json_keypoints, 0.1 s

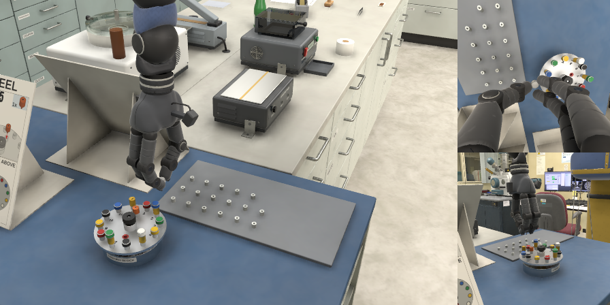R 857 0 119, 2 9 -100, 31 95 9, 4, tips 0 -15 177, 15 15 178, -15 9 177. Base. Camera 490 667 659, 27 -79 -55, -95 -32 0
{"arm": {"points": [855.1, -11.1, 238.0, 853.2, -11.8, 117.4, 860.7, 11.2, 119.6], "thumb": [0.0, -14.6, 176.6], "index": [15.2, 15.3, 178.2], "middle": [-15.2, 9.0, 177.2]}, "base": [0.0, 0.0, 0.000]}

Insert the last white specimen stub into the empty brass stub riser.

{"arm": {"points": [890.9, 10.8, 235.3, 891.0, 11.5, 114.9, 898.4, 30.0, 116.7], "thumb": [0.0, -10.9, 175.6], "index": [15.2, 11.5, 176.7], "middle": [-15.2, 9.0, 177.1]}}
